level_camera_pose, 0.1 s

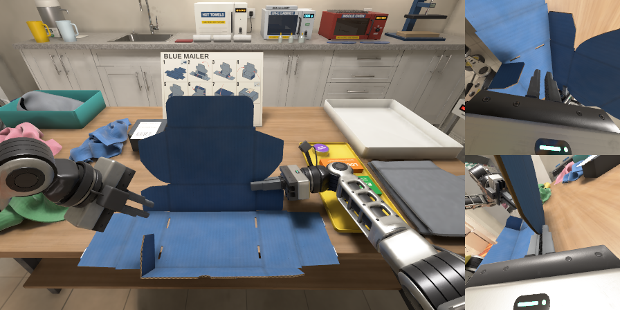R 58 398 411, -99 10 -4, 0 33 94, 3. L -179 355 300, 43 82 36, 35 -53 77, 11. Base. Camera 1270, 0 59 80, 100 0 0
R515600353401510496500533594003 L455589325543582536535447577011 B500500500

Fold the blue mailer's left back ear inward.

R515600353401510497500532595000 L446589330555577533550438561008
